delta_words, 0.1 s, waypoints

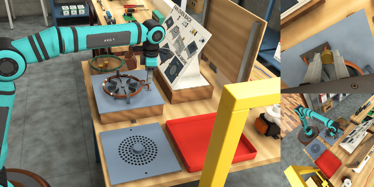R 60 664 1032, 0 100 0, 1 0 -100, 23. Camera 1649, 2 59 81, 100 -3 0

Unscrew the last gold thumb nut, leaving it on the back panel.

R right 15 down 20 near 55 cw 4 close 23
